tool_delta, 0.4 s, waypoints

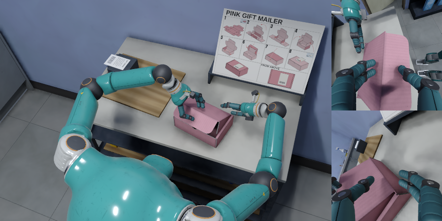R 183 1185 880, -66 55 51, 70 70 15, 53, tips 0 -36 145, 12 35 146, -12 34 146. L 35 1113 819, 51 85 -14, -56 21 -80, 49, tips 0 34 146, 12 -32 147, -12 -32 146. Base. Camera 2129, -6 80 60, 100 8 0

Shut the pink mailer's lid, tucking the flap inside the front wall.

R500471554499500500501t500500500i500500500m500500500 L500500500500500500499t500499499i500500500m500500499 B500500500
